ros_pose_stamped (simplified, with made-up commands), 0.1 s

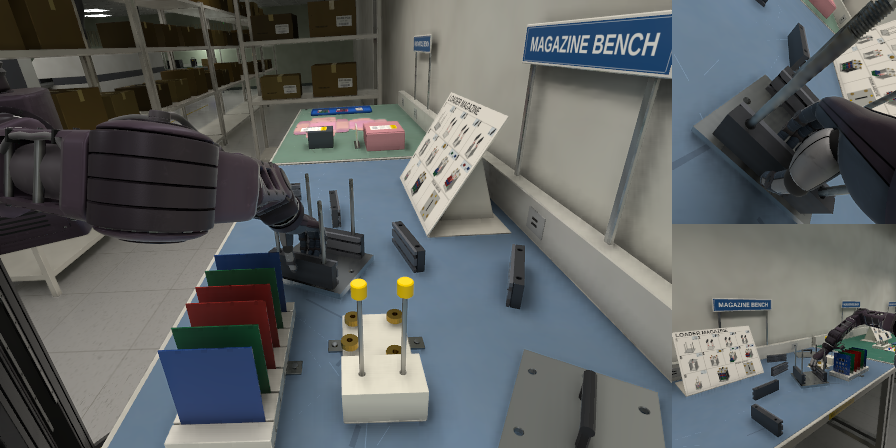R 436 -170 54, -1 0 -100, 79 61 0, 35, tips 12 16 105, 18 64 106, 3 63 106, -10 64 102, -23 65 92. Base. Camera 209 -750 415, 42 80 -43, 87 -49 -6
pose: {position: {x: 0.4356, y: -0.1699, z: 0.0537}, orientation: {x: -0.440, y: -0.898, z: 0.002, w: 0.002}}
gripper: {position: 0.0352}
thumb: {thumb_x: 0.0123, thumb_y: 0.0157, thumb_z: 0.1048}
index: {index_x: 0.0177, index_y: 0.0635, index_z: 0.1056}
middle: {middle_x: 0.0029, middle_y: 0.0633, middle_z: 0.1055}
ring: {ring_x: -0.0103, ring_y: 0.0635, ring_z: 0.1025}
little: {little_x: -0.0231, little_y: 0.0651, little_z: 0.0920}
base: {forward: 0.0000, left: 0.0000, turn_left: 0.000}

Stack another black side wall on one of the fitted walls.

pose: {position: {x: 0.4360, y: -0.1699, z: 0.1007}, orientation: {x: -0.440, y: -0.898, z: 0.001, w: 0.002}}
thumb: {thumb_x: 0.0122, thumb_y: 0.0159, thumb_z: 0.1048}
middle: {middle_x: 0.0029, middle_y: 0.0629, middle_z: 0.1059}
ring: {ring_x: -0.0102, ring_y: 0.0636, ring_z: 0.1024}
